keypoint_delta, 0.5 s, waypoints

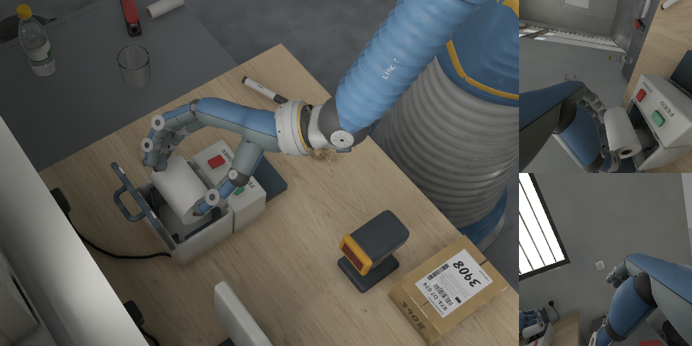R 14 733 1250, -15 58 -80, -97 -24 0, 154, tips 26 -17 196, 37 167 199, 7 168 200, -22 168 194. L -74 973 542, -62 65 -45, 64 8 -76, 86, tips 27 -17 198, 37 -140 200, 7 -118 198, -22 -124 194. Camera 1157, 5 87 50, 100 -6 0

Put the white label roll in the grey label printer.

R500500500 L501531499489500514509501492t502478498i499522499m500500500r500500500
